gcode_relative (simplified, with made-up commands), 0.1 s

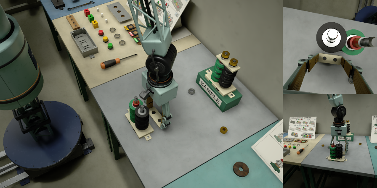R 503 -538 31, 0 -1 -100, -5 100 -1, 99. Camera 159 -1014 970, 29 52 -81, 87 -49 0

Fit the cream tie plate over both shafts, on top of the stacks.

G91 G1 X-1.3 Y0.4 Z20.3 A0.0 B0.7 C-0.2 S90.4
